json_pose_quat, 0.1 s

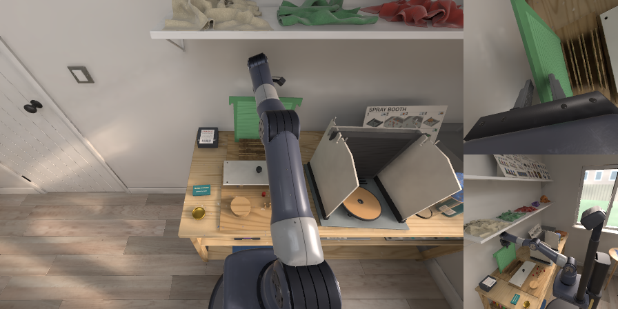R 803 -17 300, 34 -32 -89, -93 3 -36, 34. Base. Head 0 49. Camera 20 154 786, 66 0 -75, 0 -100 0
{"arm": {"position": [0.803, -0.017, 0.300], "rotation": [0.017, -0.654, 0.718, -0.238], "gripper": 0.034}, "base": [0.000, 0.000, 0.000], "head": [0.001, 0.850]}

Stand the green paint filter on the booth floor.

{"arm": {"rotation": [0.018, -0.654, 0.718, -0.239], "gripper": 0.000}}
